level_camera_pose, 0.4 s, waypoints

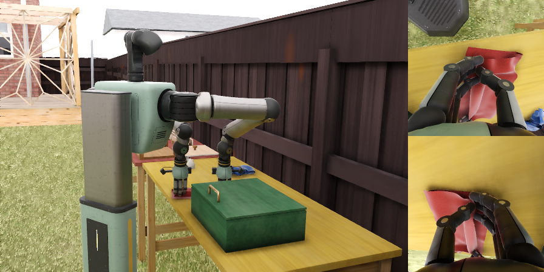R 99 607 1809, -2 98 18, 15 18 -97, 0, tips 0 -10 145, 23 -2 145, 0 6 149, -23 -1 145. L -112 606 1793, -3 99 17, -15 -17 97, 0, tips 0 8 145, 23 4 145, 0 -8 149, -23 3 145. Base. Camera 634, 0 18 98, 100 -1 0
R525652702498598518515518403000t500500500i500500500m500500500r500500500 L472651698497599517485483597000t500500500i500500500m500500500r500500500 B500500500

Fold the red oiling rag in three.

R524646700498598518515518403000t500508496m500489495 L471645698t500492497m500509497
